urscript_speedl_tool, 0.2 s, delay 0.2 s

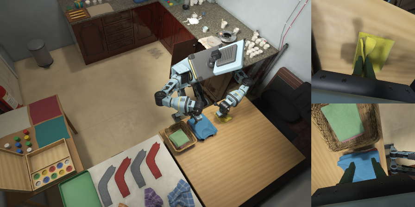R 347 1424 808, 0 100 0, -45 0 89, 48. L 638 1553 928, 19 98 10, 86 -22 46, 8. Base. Camera 2361, 2 83 56, 100 -3 0

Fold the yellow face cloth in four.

speedl(in_tool([0.000, 0.000, 0.000, 0.00, 0.00, 0.00]), a=5) # right
rq_move(143) # right
speedl(in_tool([0.000, -0.002, 0.006, 0.00, 0.00, 0.00]), a=5) # left
rq_move(241) # left
set_base([0.000, 0.000, 0.00])
